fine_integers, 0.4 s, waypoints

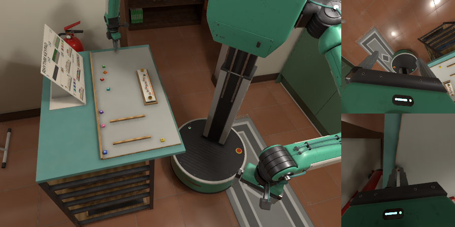R -19 -819 47, 0 0 -100, 45 89 0, 9. L 630 246 303, 0 0 -100, 0 -100 0, 110. Base. Camera 1039 115 1063, -57 -26 -78, -48 87 6
-1875,-81872,4704,-7272,-30539,26,921,62970,24584,30301,-31370,24,37,11000,0,0,0

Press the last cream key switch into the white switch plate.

-1757,-81920,4184,-7420,-30570,-54,960,62957,24548,30305,-31373,25,43,11000,0,0,0
